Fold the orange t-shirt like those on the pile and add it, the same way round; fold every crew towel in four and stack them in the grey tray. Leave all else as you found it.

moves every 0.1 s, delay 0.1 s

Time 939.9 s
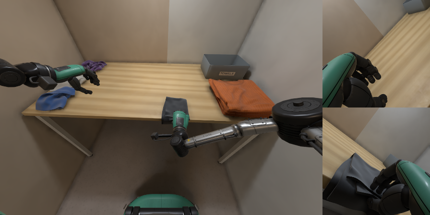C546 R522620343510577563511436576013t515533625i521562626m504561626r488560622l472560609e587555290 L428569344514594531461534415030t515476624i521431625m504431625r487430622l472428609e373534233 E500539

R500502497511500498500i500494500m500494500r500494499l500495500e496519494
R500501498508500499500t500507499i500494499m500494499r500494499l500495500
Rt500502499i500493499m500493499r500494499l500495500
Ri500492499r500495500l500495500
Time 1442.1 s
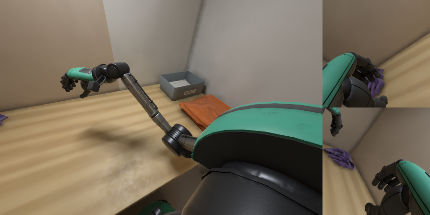C540 R420566341448585506416447510035t515522624i521572625m504572625r488573622l473575609e527590311 L357574296483594530549534420036t515479624i521428625m504427625r488427622l472425609e395549179 E457535

B518558483
B516552484
B514546486
B511539489
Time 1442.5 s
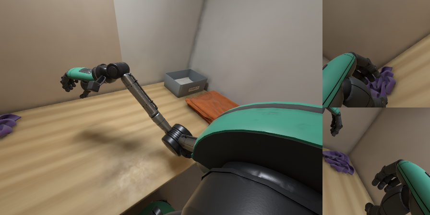C540 R420566341448585506416447510035t515522624i521572625m504572625r488573622l473575609e525591309 L357574296483594530549534420036t515479624i521428625m504427625r488427622l472425609e391549179 E457535

B509531491
B507522493
B504513496
hold
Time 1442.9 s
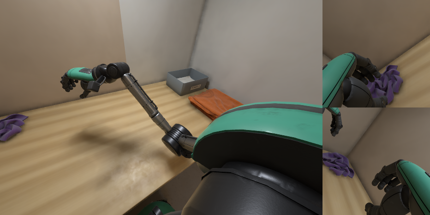C540 R420566341448585506416447510035t515522624i521572625m504572625r488573622l473575609e525591310 L357574296483594530549534420036t515479624i521428625m504427625r488427622l472425609e392549179 E457535

hold
hold
hold
hold
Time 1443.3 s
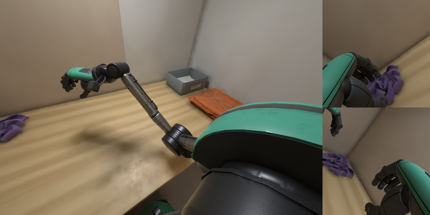C540 R420566341447585506416447510035t515522624i521572625m504572625r488573622l473575609e524590309 L357573295483594530549534420036t515479624i521428625m504427625r488427622l472425609e390549178 E457535

hold
hold
hold
E505500
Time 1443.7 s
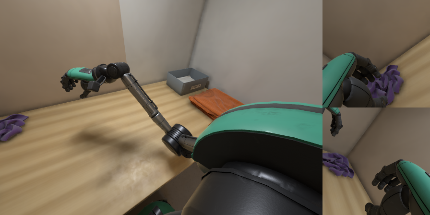C540 R420566341448585506416447510035t515522624i521572625m504572625r488573622l473575609e524590309 L357573296483594530549534420036t515479624i521428625m504427625r488427622l472425609e391549178 E457535

E524500
E556499
E591498
E621498
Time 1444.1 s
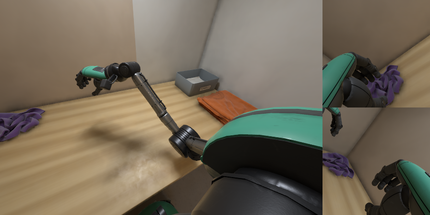C541 R429566346448585510417447517035t515522624i521572625m504572625r488573622l473575609e530590307 L363573306485594531542534416036t515479624i521428625m504427625r488427622l472425609e387549187 E461535

E638497
E640497
E626497
E598498
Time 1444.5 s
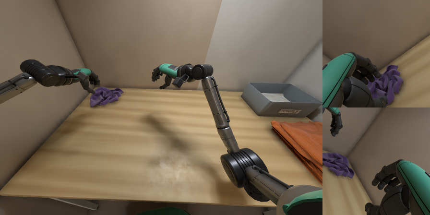C542 R507566367463585537440447560035t515522624i521572625m504572625r488573622l473575609e570590277 L430573370505594534488534407036t515479624i521428625m504427625r488427622l472425609e384549257 E496535

E561499
hold
hold
hold
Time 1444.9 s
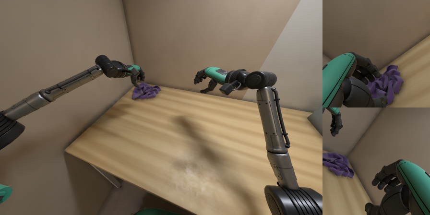C541 R544566360474585546458447574035t515522624i521572625m504572625r488573622l473575609e580590257 L470573384513594532464534413036t515479624i521428625m504427625r488427622l472425609e396549287 E511534

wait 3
R500501500 L500501500
R500507500e509503499 L500507500e503518501
R500516501e518510499 L500517500499500500500e506538502
R501524501499500500500e522517501 L501526500e508551503
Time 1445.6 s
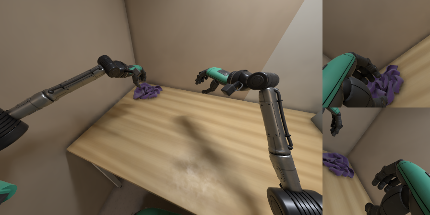C541 R545566360474585546459447574035t515522624i521572625m504572625r488573622l473575609e582590256 L472573384514594532463535414036t515479624i521428625m504427625r488427622l472425609e397551288 E511534

R501523501e520519503 L501524501e508552504
R500515500e518514503 L500516500e509545503
R499505498501500500500e516505501 Le509533501
R500497498e511497500 L499497498501500500500
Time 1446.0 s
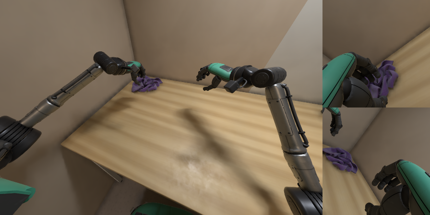C544 R544565355474586545459448575035t515522624i521572625m504572625r488573622l473575609e589586252 L471573379514594530463533413036t515479624i521428625m504427625r488427622l472425609e399560284 E511534

R500497498
hold
hold
L501503503500499500500
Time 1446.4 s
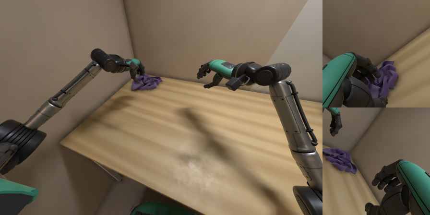C544 R544563355474585546459447574035t515522624i521572625m504572625r488573622l473575609e592585252 L471571379514594531463534414036t515479624i521428625m504427625r488427622l472425609e401563284 E511534

L501504505500498501500
L502506509499496501500
L503509514499494501500
L505514518499493502500
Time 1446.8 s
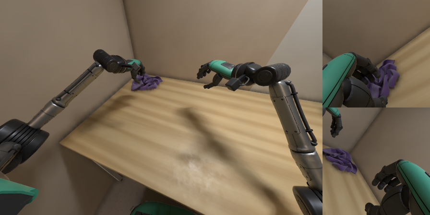C544 R544564355474585546459447574035t515522624i521572625m504572625r488573622l473575609e592585252 L471572380513594531465534413036t515479624i521428625m504427625r488427622l472425609e403564285 E511534

L505517521499492502500
L505518522499491502500
L505519521499490502500
L506519520500490503500
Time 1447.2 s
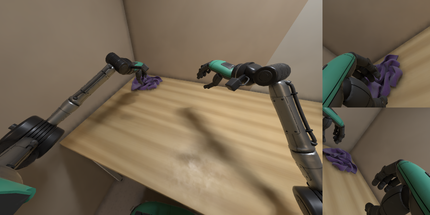C544 R544564355474585546459447574035t515522624i521572625m504572625r488573622l473575609e592585252 L472579389507595530475531408036t515479624i521428625m504427625r488427622l472425609e411566290 E511534

L506521520500491503500
L505521520499491503500
L505521519498491503500
L505522518498492503500
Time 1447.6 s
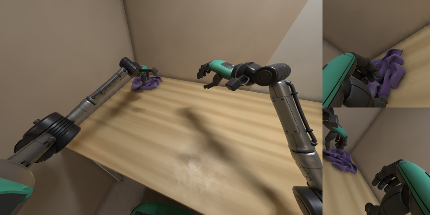C544 R544564355474585546459447574035t515522624i521572625m504572625r488573622l473575609e592585252 L474587398499596529486529405036t515479624i521428625m504427625r488427622l472425609e421567294 E511534

L505522516498493503500
L504521514498494503500
L503516511499495502500
L502512507499496502500
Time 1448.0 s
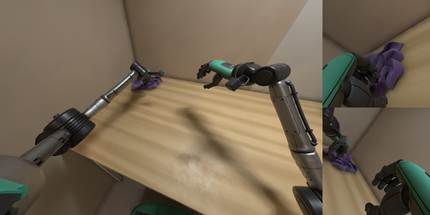C544 R544564355474585546459447574035t515522624i521572625m504572625r488573622l473575609e592585252 L476596404492596525495525403036t515479624i521428625m504427625r488427622l472425609e431567298 E511534

L501507504500497501500
L501503502
hold
hold
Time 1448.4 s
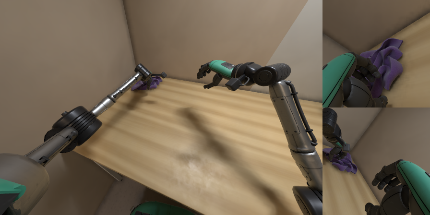C544 R544564355474585546459447574035t515522624i521572625m504572625r488573622l473575609e592585252 L477600407490596524498524403036t515479624i521428625m504427625r488427622l472425609e435566299 E511534

hold
L499500500501501500500
L499500500502502500500
L498501499504504499500
L498501499506506498500
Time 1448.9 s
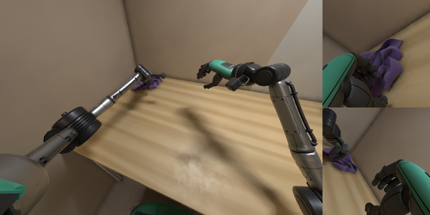C544 R544564355474585546459447574035t515522624i521572625m504572625r488573622l473575609e592585252 L476600407490596526497525403036t515479624i521428625m504427625r488427622l472425609e435567299 E511534

L497503499508508498500
L497503500510509498500
L496504500511510497500
L496504500511510497500
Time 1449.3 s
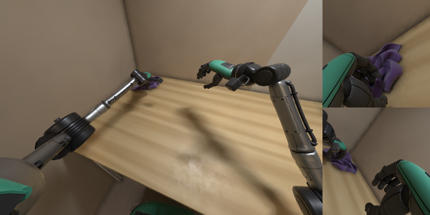C544 R544564355474585546459447574035t515522624i521572625m504572625r488573622l473575609e592585252 L476601407495593536488536407036t515479624i521428625m504427625r488427622l472425609e428570295 E511534

L496505499511510497500
L497505499511510497500
L496506500510510497500
L496505501510510496500
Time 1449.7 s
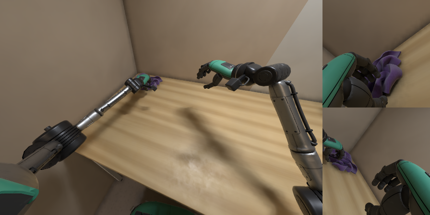C544 R544564355474585546459447574035t515522624i521572625m504572625r488573622l473575609e592585252 L475602407504587549479549415036t515479624i521428625m504427625r488427622l472425609e421574291 E511534

L495506502509510495500
L496506503509510494500
L497506504508509495500
L498506504507507496500
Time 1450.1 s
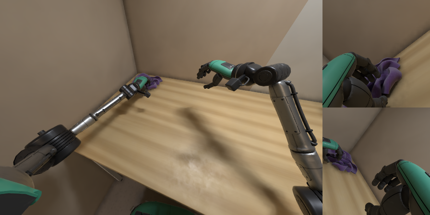C544 R544564355474585546459447574035t515522624i521572625m504572625r488573622l473575609e592585252 L474605409519578560470562428036t515479624i521428625m504427625r488427622l472425609e418575288 E511534

L500504505505504497500
L502504504503502498500
L502501503
L501500501
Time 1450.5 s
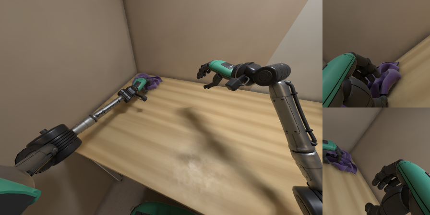C544 R544564355474585546459447574035t515522624i521572625m504572625r488573622l473575609e592585252 L474606410526573564468569435036t515479624i521428625m504427625r488427622l472425609e419575289 E511534

hold
hold
Lt500498500i500502500m500502500r500501500l500501500
L501499499498499501500t500495499i500501500
L502499499495498503500t500499500
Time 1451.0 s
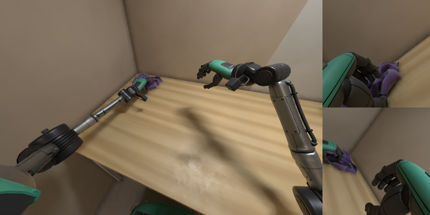C544 R544564355474585546459447574035t515522624i521572625m504572625r488573622l473575609e592585252 L474607411526572564468569435034t515478624i521428625m504428625r488428622l472426609e420575289 E511534

L503498500493498504500r500501500
L503498500491497505500
L503498499489496506500i500501500
L504499499488495506500
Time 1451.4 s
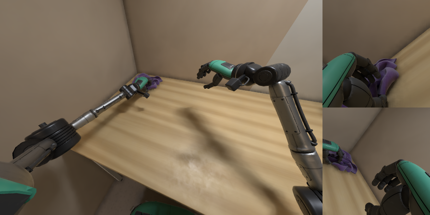C544 R544564355474585546459447574035t515522624i521572625m504572625r488573622l473575609e592585252 L475607411521579558467561428033t515477624i521429625m504429625r488429622l472426609e419571291 E511534

L503500499488494505500
L504501499488494505500
L504502499488494505500
L503502500488495505500
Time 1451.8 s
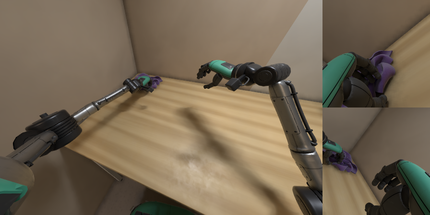C544 R544564355474585546459447574035t515522624i521572625m504572625r488573622l473575609e592585252 L476608410509590543469544415032t515477624i521430625m504429625r488429622l472426609e421565295 E511534

L503503500488496505500
L502503501487498505500
L503503501487499504500
L502502501488499504500
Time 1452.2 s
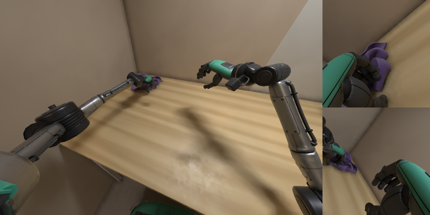C544 R544564355474585546459447574035t515522624i521572625m504572625r488573622l473575609e592585252 L477609409501596527471526408032t515477624i521430625m504429625r488429622l472426609e427561300 E511534

L501502500490499503500
L501502500493500502500
L500501500496500501500i500499501
hold
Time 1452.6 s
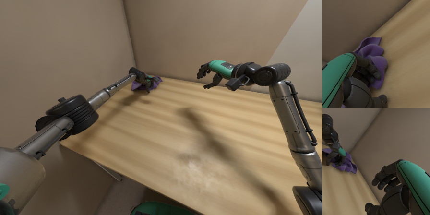C544 R544564355474585546459447574035t515522624i521572625m504572625r488573622l473575609e592585252 L477610409497599514471513405032t515477624i521430625m504429625r488429622l472426609e435557303 E511534

hold
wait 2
L500497500501500500500
L500493500502500500500e494496500
L500491500502500499500e493496500
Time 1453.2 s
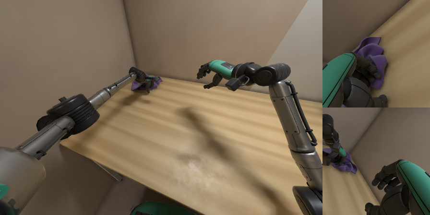C544 R544564355474585546459447574035t515522624i521572625m504572625r488573622l473575609e592585252 L477610409497599514471513405032t515477624i521429626m504429625r488429622l472426609e435557303 E511534

L500491501502500499500e494497500
L501494503
L501496506
L502499506
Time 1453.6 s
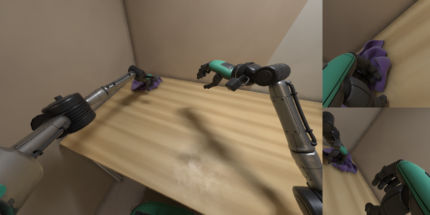C544 R544564355474585546459447574035t515522624i521572625m504572625r488573622l473575609e592585252 L477607410498599517471515405033t515477624i521429626m504429625r488429622l472426609e434555303 E511534

L502502505
L501505504
L501506502499500501500
L500507501498500501500
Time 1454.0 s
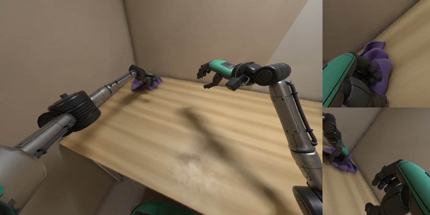C544 R544563355474585546459447574035t515522624i521572625m504572625r488573622l473575609e592585252 L478608412498599516471515405033t515477624i521429626m504429625r488429622l472426609e438555304 E511534

L500505501497500501500
L500504500i500500499
L501503500498500501500
hold
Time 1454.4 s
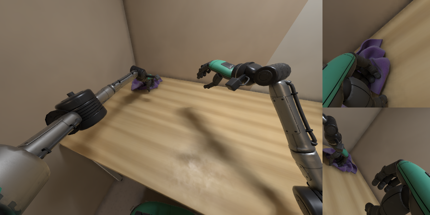C544 R544564355474585546459447574035t515522624i521572625m504572625r488573622l473575609e592585252 L478610412497599513471512405033t515477624i521429626m504429625r488429622l472426609e442554305 E511534

Li500501500
hold
hold
L498502500501502499500t500496500i500504500m500505500r500505500l500506500
L498502501503503499500
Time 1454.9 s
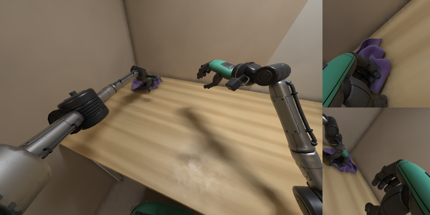C544 R544564355474585546459447574035t515522624i521572625m504572625r488573622l473575609e592585252 L478610413496599513471511405032t515477624i521429625m504430625r488429622l472426609e444553305 E511534

L498502502504503499500t500496500i500504500m500505500r500505500l500505500
L499502502504502499500t500496500i500504500m500505500r500505500l500505500
L500503502505501498500t500496500i500504500m500505500r500505500l500505500
L500503502505500498500t500496500i500504500m500505500r500505500l501505500
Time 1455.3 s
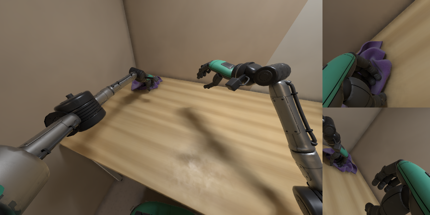C544 R544563355474585546459447574035t515522624i521572625m504572625r488573622l473575609e592585252 L478610414498598518467516407023t515473624i521433625m504435625r488435622l472433609e441555304 E511534

L500503502506500498500t500496500i500504500m500506500r500505500l501505500
L499503502506500498500t500496500i500504500m500506500r500505500l500505500
L499504502507500498500t500496500i500504500m500506500r500505500l500504500
L500504503507501498500t500496500i500504500m500506499r500505500l500505500
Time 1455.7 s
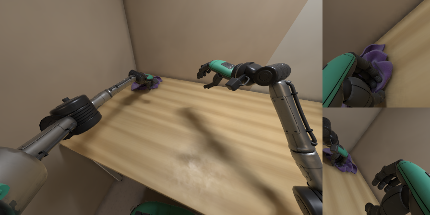C544 R544563355474585546459447574035t515522624i521572625m504572625r488573622l473575609e592585252 L478610415501597525468524408013t515468624i521438625m504442626r488441622l473440609e437558303 E511534

L500503502506501498500t500496500i500504500m500506499r500505500l500505500
L500503501505501498500t501497500i500505500m500506499r500505500l500505500
L500503501504500499500t501496500i500505500m500506500r500505500l500505500
L500503501503500499500t501495500i500506500m501506500r500506500l500505500
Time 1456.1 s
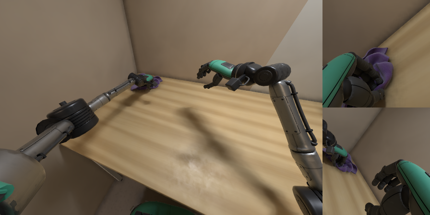C544 R544563355474585546459447574035t515522624i521572625m504572625r488573622l473575609e592585252 L478610416505594534468534412003t515465624i521443626m503448626r487448622l472446609e434560302 E511534

Lt500494500i500507499l500504500
Lt500499500i500508499
Lt500496499i500506499
Lt502479493i498512496m500508496
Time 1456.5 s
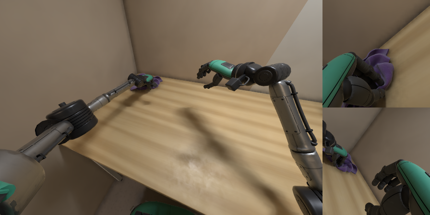C544 R544563355474585546459447574035t515522624i521572625m504572625r488573622l473575609e592585252 L478610416505593536468536412002t515465626i522446627m504450627r487453622l472451609e434561302 E511534

Lt504463483i497520491m501512493
Lt507452472i497526486m502515490
Lm503515491
hold
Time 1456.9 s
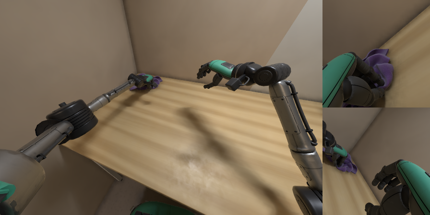C544 R544563355474585546459447574035t515522624i521572625m504572625r488573622l473575609e592585252 L479610416505593536468536412000t515463625i522447626m502452626r487453622l472451609e434561302 E511534

Lt507455473
hold
L499503500t507454473
L499501499500500500500
L499498499i497528486
L499495498501500499500
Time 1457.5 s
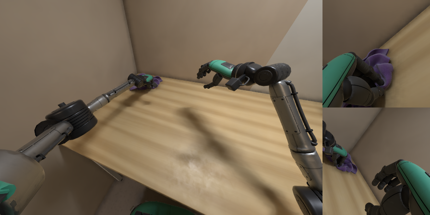C544 R544563355474585546459447574035t515522624i521572625m504572625r488573622l473575609e592585252 L478610416505593536468536412000t515462625i521446627m503451627r487453622l472451609e433561301 E511534

L500490498502500499500
L499487497502500499500
L501483496502500498500
L500482495503500498500
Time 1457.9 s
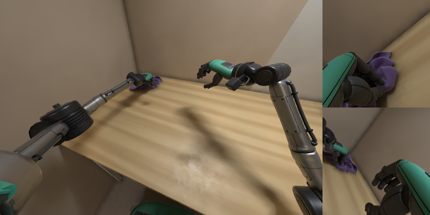C544 R544563355474585546459447574035t515522624i521572625m504572625r488573622l473575609e592585252 L478606415506592538469538413000t514462625i522446627m503451627r487453622l472451609e430561300 E511534

L501479493503501498500e484496496
L501477492503500498500e483496496
L503475491503500498500e485496496
L504476489503500498500
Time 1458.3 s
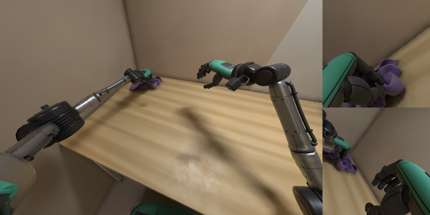C544 R544564355474585546459447574035t515522624i521572625m504572625r488573622l473575609e592585252 L479597412509590542470543415000t514461625i522446627m503451627r487453622l472451609e424560299 E511534

L505475488503501497500
L506476486503501497500
L507477485503500498500
L507477485503500498500
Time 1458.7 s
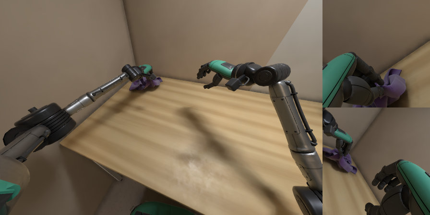C544 R544564355474585546459447574035t515522624i521572625m504572625r488573622l473575609e592585252 L481588408512588546471547417000t514461625i522446627m503451627r487453622l472451609e418560297 E511534

L507477485502500498500
L508477485502500498500
L509479484502501498500
L509479484502501499500
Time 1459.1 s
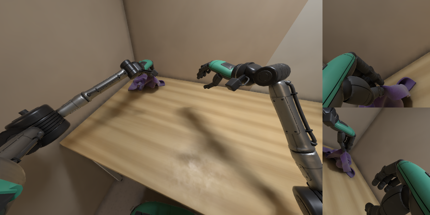C544 R544564355474585546459447574035t515522624i521572625m504572625r488573622l473575609e592585252 L484579402514586549472551419000t514461625i522446627m503451627r487453622l472451609e414560295 E511534

L510479485502501499500
L511479485
L511480484501500499500e496495500
L512479483502500499500e497494500
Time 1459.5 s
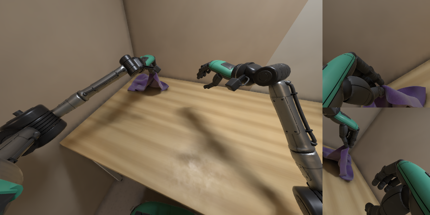C544 R544564355474585546459447574035t515522624i521572625m504572625r488573622l473575609e592585252 L489569395517584551472554420000t514461625i522446627m503451627r487453622l472451609e412559294 E511534

L512480483502501499500
L513480482502501498500
L512483482
L513483482501500499500
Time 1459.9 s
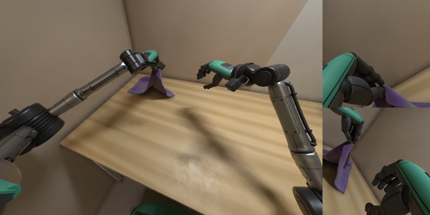C544 R544564355474585546459447574035t515522624i521572625m504572625r488573622l473575609e592585252 L494562388519582554473557422000t514461625i522445627m503451627r487453622l472451609e411558294 E511534

L513483482
L513484481
L512485480501500500500
L511486481
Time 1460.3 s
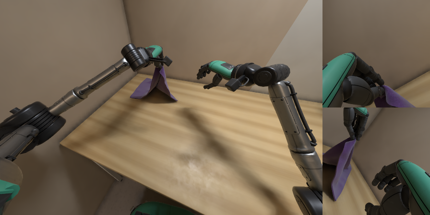C544 R544564355474585546459447574035t515522624i521572625m504572625r488573622l473575609e592585252 L499555380519582554473558423000t514461625i522445627m503451627r487453622l472451609e412557295 E511534

L510488483
L510489485
L509491486
L507492488
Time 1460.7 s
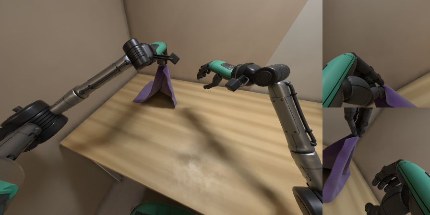C544 R544564355474585546459447574035t515522624i521572625m504572625r488573622l473575609e592585252 L503550374519581555473558423000t514461625i522445627m503451627r487453622l472451609e414557296 E511534

L505494491
L504496493
L503498495
L502498496500500499500
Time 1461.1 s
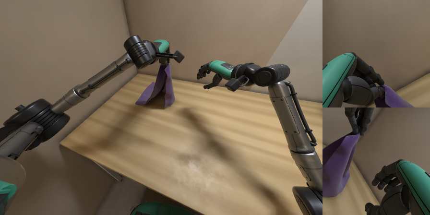C544 R544564355474585546459447574035t515522624i521572625m504572625r488573622l473575609e592585252 L505548370519581555473558423000t514461625i522445627m503451627r487453622l472451609e415556297 E511534

hold
hold
hold
hold
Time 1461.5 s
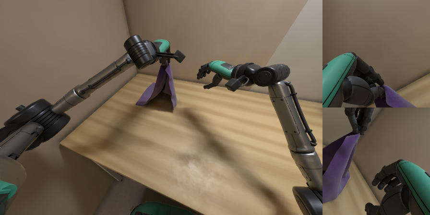C544 R544564355474585546459447574035t515522624i521572625m504572625r488573622l473575609e592585252 L506548369519581555474559423000t514461625i522445627m503451627r487453622l472451609e415556297 E511534

R500497499 L500497499
R500489499501500500500e505488498 L500490499501500500500e511510497
R500480499e508475496 L500480498e521515492
R500475499e507467495 L500476498e527512488
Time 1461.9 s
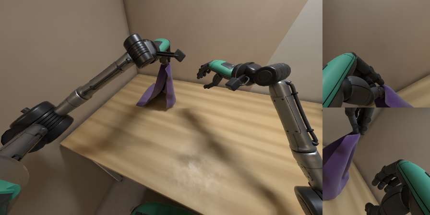C544 R544563355474585547459447574035t515522624i521572625m504572625r488573622l473575609e593585252 L506547370520581556474559424000t514461625i522445627m503451627r487453622l472451609e417559297 E511534

R500479498e505469494 L500479499e526507486
R500487499e504475494 L500488501e525508486
R500496501499500500500e503486496 L500498502499499501500e522513489
R500502502e502496499 Le515512494
